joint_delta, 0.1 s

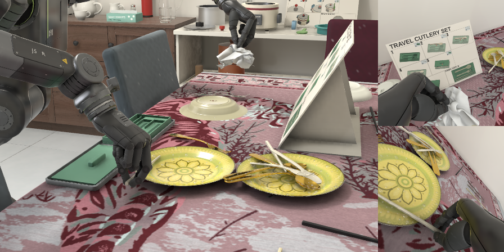R joints 53 94 -79 136 26 -62 82, 335 -402 785, -4 -11 -99, 95 -31 0, 1, tips 15 37 124, 24 52 126, 7 54 125, -10 40 59, -21 40 54. L joints 104 49 -99 91 102 -44 29, 579 153 954, -13 -40 -91, -95 31 0, 0, tips 15 -41 125, 24 -50 126, 3 -46 125, -10 -43 56, -22 -42 51. Torso joints 228. Base. Camera 479 -1302 1197, -3 95 -32, 100 3 -1

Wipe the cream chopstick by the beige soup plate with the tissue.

R503502505503508497495499t503519492i497489495m499491495r500501499l500501499 Lt502481492i497509497m502507496r500500500l501500499 B500500500
